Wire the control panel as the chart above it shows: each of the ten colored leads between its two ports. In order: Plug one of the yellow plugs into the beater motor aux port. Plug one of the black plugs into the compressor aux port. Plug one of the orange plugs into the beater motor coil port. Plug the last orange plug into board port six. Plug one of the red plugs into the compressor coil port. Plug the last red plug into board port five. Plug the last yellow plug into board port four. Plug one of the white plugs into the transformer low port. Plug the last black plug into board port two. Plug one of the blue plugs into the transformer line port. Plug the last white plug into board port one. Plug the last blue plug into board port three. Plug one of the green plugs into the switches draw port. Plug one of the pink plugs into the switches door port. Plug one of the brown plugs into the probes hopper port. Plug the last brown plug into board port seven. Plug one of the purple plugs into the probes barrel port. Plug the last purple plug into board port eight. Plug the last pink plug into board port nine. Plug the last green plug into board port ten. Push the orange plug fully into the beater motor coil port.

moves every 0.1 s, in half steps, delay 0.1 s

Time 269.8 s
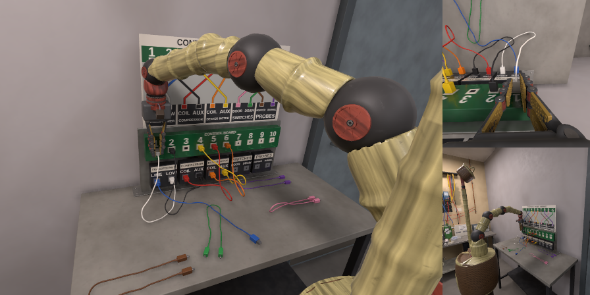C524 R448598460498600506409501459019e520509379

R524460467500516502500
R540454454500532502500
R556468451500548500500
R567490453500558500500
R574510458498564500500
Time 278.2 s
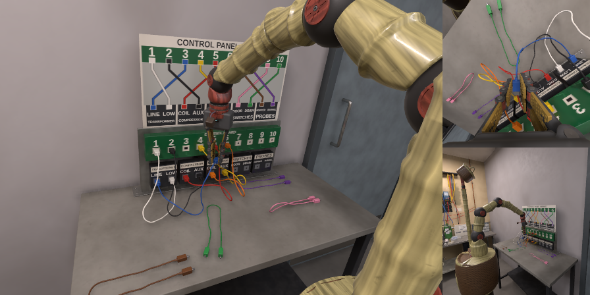C524 R501599456502600506402501520017e548487368

R441492531502436502500
R438498530502438502500
R443502523500452502500
R451504519500470502500
R462500513502484502500
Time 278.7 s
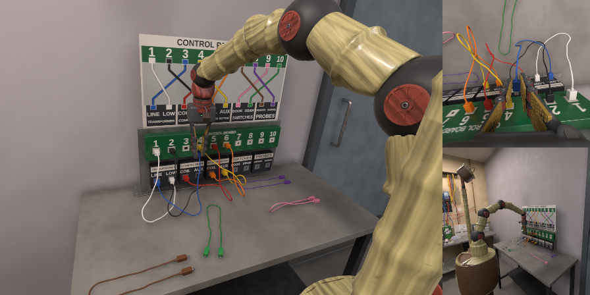C524 R485598463498600506406500467017e540493375

R473500509502492500500
R485498505
R492498503
R498496500500500502500
hold
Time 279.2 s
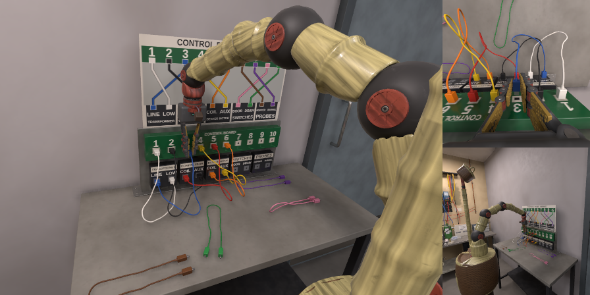C524 R477599466497600506409500459017e536497378

hold
Re494526509
Re494528509
hold
hold
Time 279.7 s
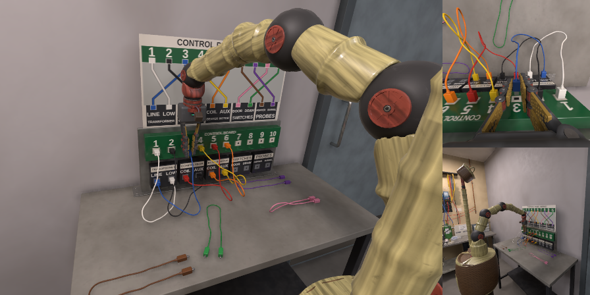C524 R477599466497600506409500459017e536498378

R502496502498500500500
R503496506493498497500
R502496510491496496500
R500498510
R499496508
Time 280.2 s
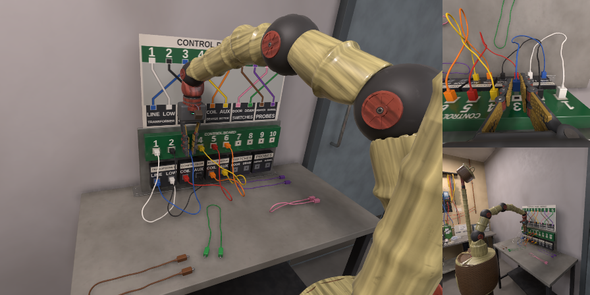C524 R477599468499600502409500458017e534502382

R499496506
R499494506
R497496509
R498496511
R498500511
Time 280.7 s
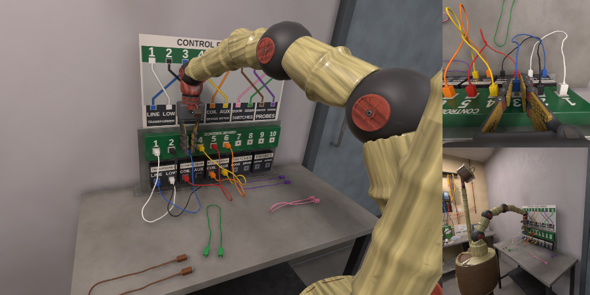C524 R476599470499600502409500458018e533503383

R498498513
R498498513502500502500
R496496513
R495496515
R493494520505500503500
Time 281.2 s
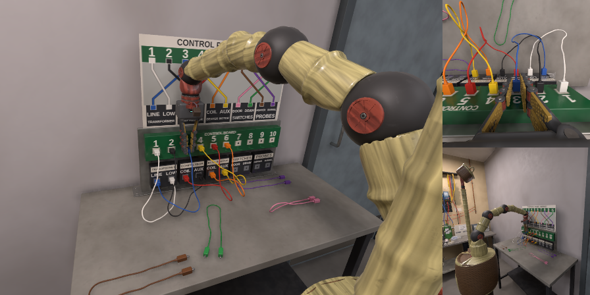C524 R475599471499600501409500458017e532506386

R494492521507500503500
R493492520
R492490524
R491488526509500504500
R502498502500500500500
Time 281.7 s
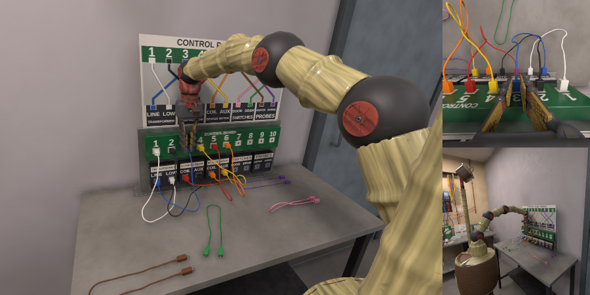C524 R475599473500600500410500457017e531509388

hold
hold
hold
hold
hold
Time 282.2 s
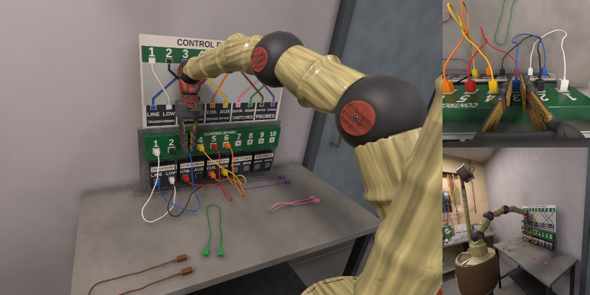C524 R475599473500600499410500457017e531508387

hold
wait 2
R502498500502500502510
R503496495
R506488489
R510478478500498500500
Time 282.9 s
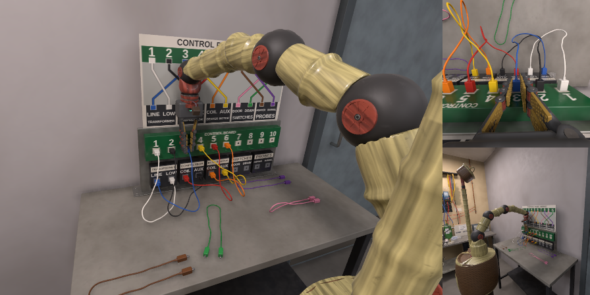C524 R475599472500600500410500457019e532506386

R521470458502484500500
R528470442504466501500
R533484435505450503500
R533502435503440504500
R533518437502434502500
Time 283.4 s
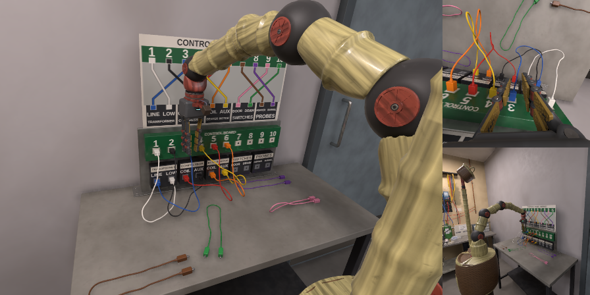C524 R480594460498600503424500435028e537495376

R532524439502432502496
R532524439503434504500
R533526437503434504500
R533528437501434504500
R532532439501432504500
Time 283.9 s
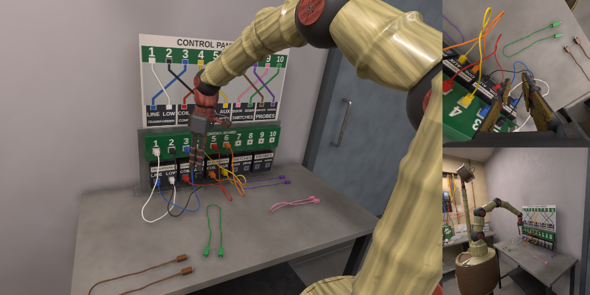C524 R488602444493600503475501403027e545487364

R530534442499432504500
R530534442499434504500
R532532441499434504500
R532532439499432504500
R532532439497432505500
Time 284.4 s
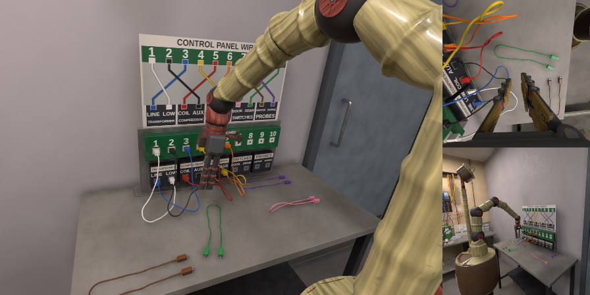C524 R496612428488599496540501408024e551484357

R532534441497434505500
R532536443496434503500
R530536442496432503500
R530536442494432501500
R530536442494432501500
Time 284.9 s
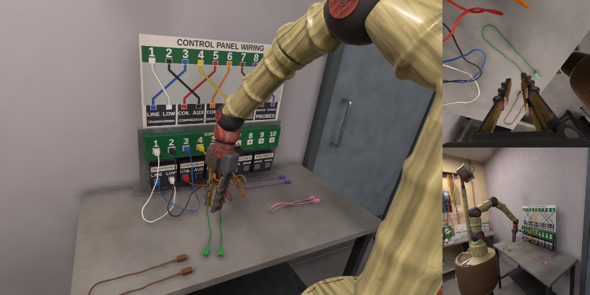C524 R503621415490599488581501442024e553484355

R530538444494434501500
R530540444494436501500
R526540453496448501500
R521538462496464501500
R514532475498480500500
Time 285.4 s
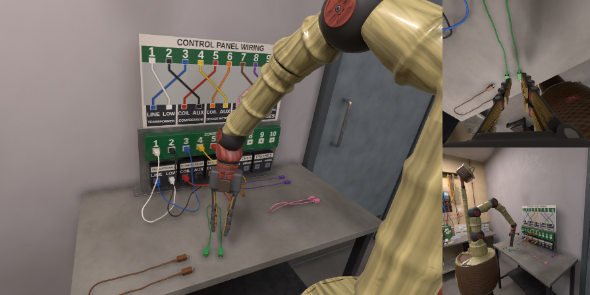C524 R510633401498598479600501494024e551488356

R508524488
R504512497500498500500
R504502499
hold
R504498497
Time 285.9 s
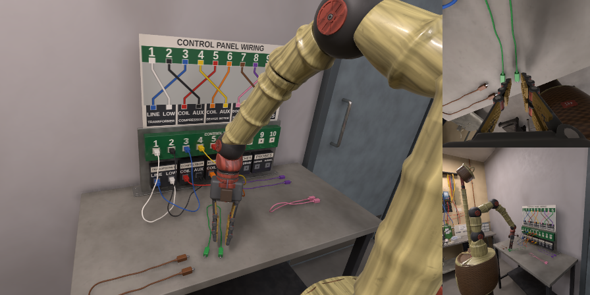C524 R511637399499598479600500498024e550490357

R502498498
hold
hold
R504500499
R504508499
R504520499502500500500
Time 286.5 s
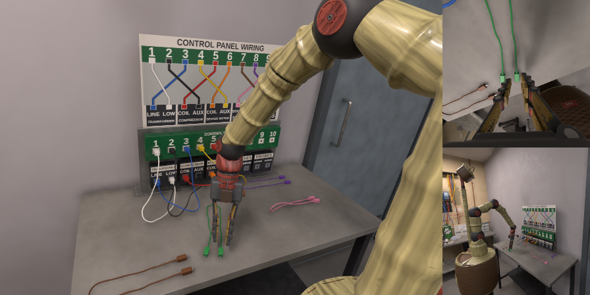C524 R511638399499598479600500498024e550490357

R504528499502502500500
R504530499
R504526499
R504518497
R502510500502500500476
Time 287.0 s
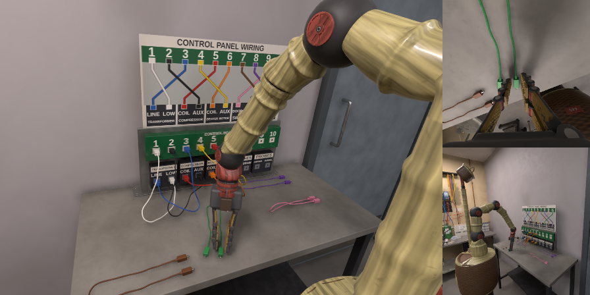C524 R512646399499598479600500497024e548494360

R502502500
hold
hold
hold
hold
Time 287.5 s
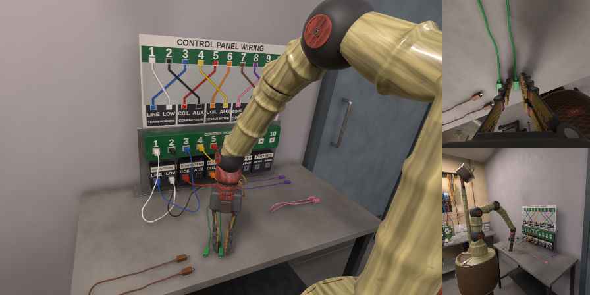C524 R512646399500598480600500497019e548495360

hold
hold
hold
hold
R502494500
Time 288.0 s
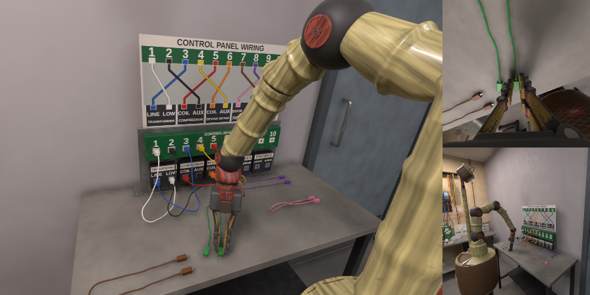C524 R512646399500598480600500497013e548495360

R500482500
R496466503500502500500
R493438505500510500500
R490416510498522500500
R486398513498538502500
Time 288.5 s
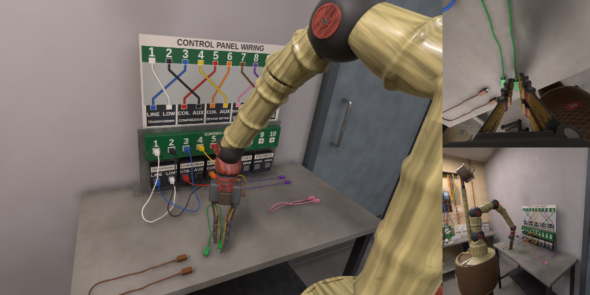C524 R510638400499598480600500492013e549491358

R486390513498552500500
R484386515498558500500
R489388516498558500500
R498390525498558500500
R514398532498558500500
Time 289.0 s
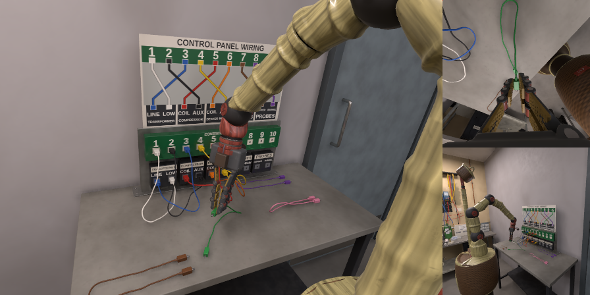C524 R506607406488598484582500443013e559476345

R545432545498558500500
R572472552500558500500
R587516553500558500500
R588540549500558500500
R587556545500558500500
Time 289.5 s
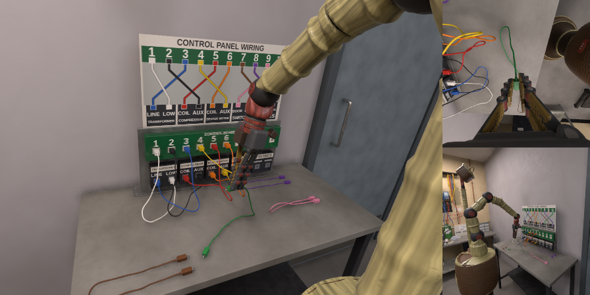C524 R521601417481598490548500412013e566474344

R585560543502558498500
R582560548502558498500
R576560557502558498500
R566554571502558500500
R558550583502558500500
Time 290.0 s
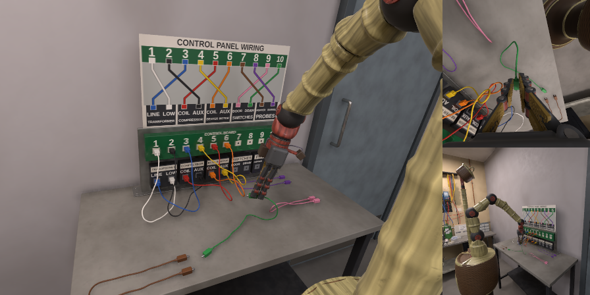C524 R542618433478598501492499400013e572480356

R544544594502558498500
R528536601502560498500
R513526605504560499500
R501520608504558499500
R493514609504558499500
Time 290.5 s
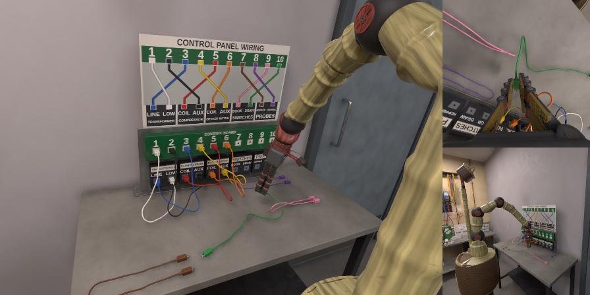C524 R548627459482598511443499418013e572489373

R488510610504558499500
R484510613504558499500
R483508609504556499500
R486508590502542502500
R490504569504526501500
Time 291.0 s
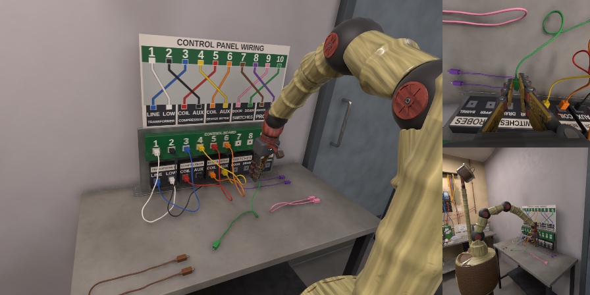C524 R545630487490598518411499454013e567501389

R494502548504512499500
R494500534502506500500
R496498521
R498498513
R501498506
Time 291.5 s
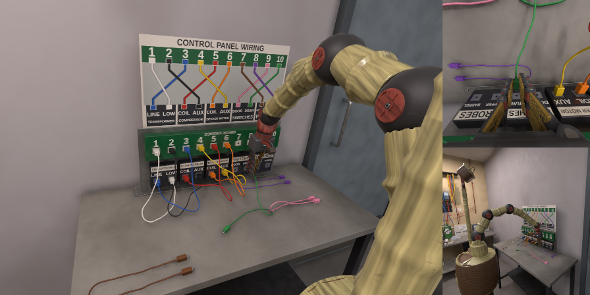C524 R543631495491598519409500460013e566505394

hold
hold
hold
R500498500
R498498502
R497498507
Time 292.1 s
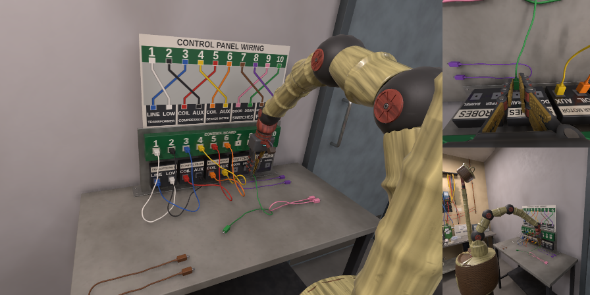C524 R543631497491598519409500459013e566506395

R497496507500502500500
R499496506
R499496504500500500500
Re499528508
hold
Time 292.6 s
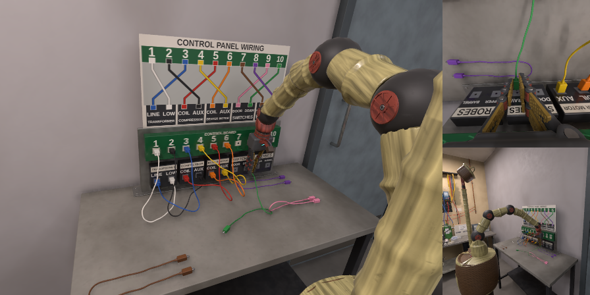C524 R543631498491598519408500460013e565508396

hold
R502496498
hold
hold
R502496498498500498500
R500496498496500499500
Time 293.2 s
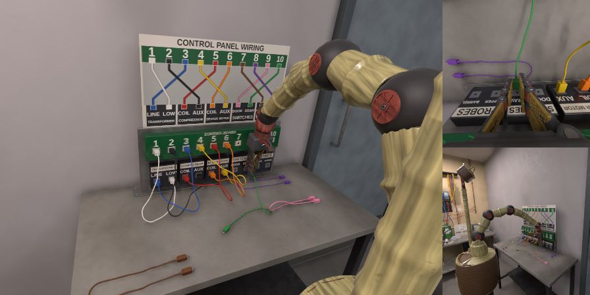C524 R543631498491598519408500460013e565509396

R500496500493500497500
R500496500
R498496500
R498496502
R497496507
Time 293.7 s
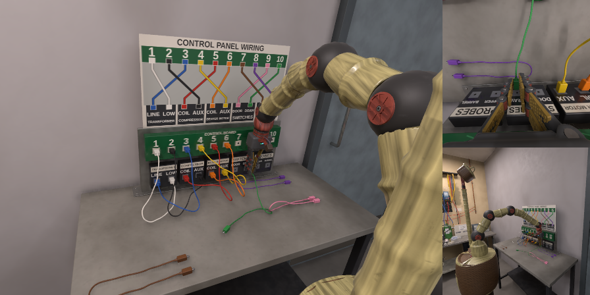C524 R542631499493599516408500460013e564510398

R497496509
R496498509
R496498511
R495496515
R493496520504500501500
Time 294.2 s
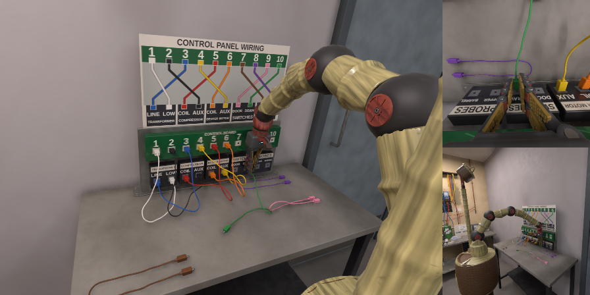C524 R542631500493599514408500460013e564512400

R494496521507500503500
R495496519
R495494519
R496492521506500501500
R502498500500500500500
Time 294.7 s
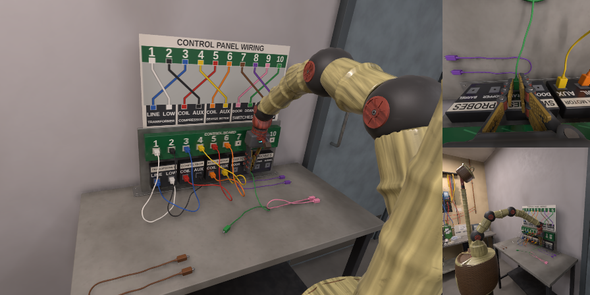C524 R541630502493599514409499459012e564513401

hold
hold
hold
hold
hold
hold
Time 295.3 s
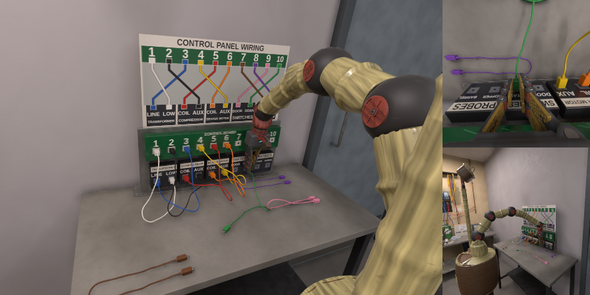C524 R541630502492599514409499459012e564513400

hold
hold
R502496498500500500500
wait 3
R502496498500500500510
R502496498500500500509
hold
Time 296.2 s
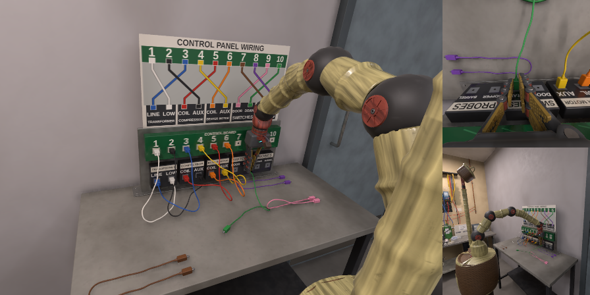C524 R541630502492599514409499459012e564512400

hold
hold
hold
R503494495
R506486489
R514476479502508500500
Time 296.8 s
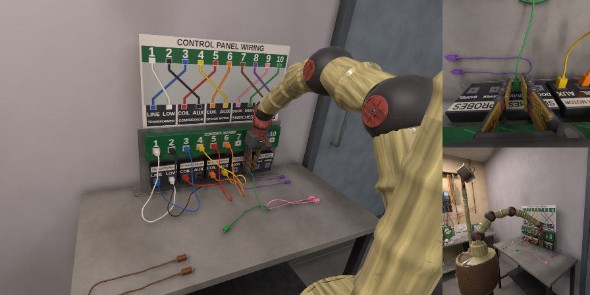C524 R541630502493599514409499459022e564512400

R530466466502522500500
R549464458502536502500
R564474460502550502500
R572488462500558500500
R575496468500562500500
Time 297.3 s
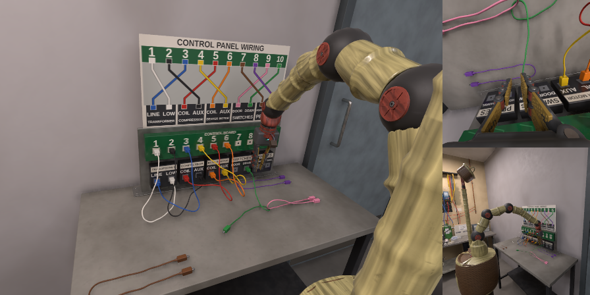C524 R550624494496598518402499481022e568502392

R578500472502564500497
R580504471502564500500
R580508471502564498500
R579508473502564498500
R579510475500564498500
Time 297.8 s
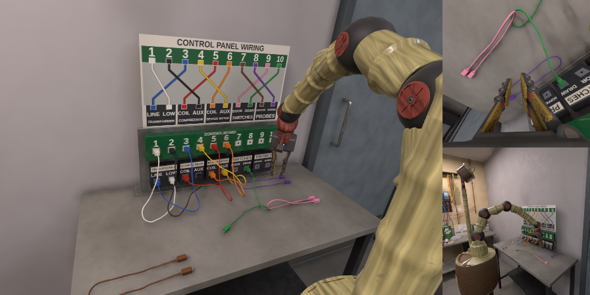C524 R570625487506598518407499537019e574498387

R579512475500564498500
R579514475502564498500
R577516474502562498500
R573520475502558498500
R561524479500544498500
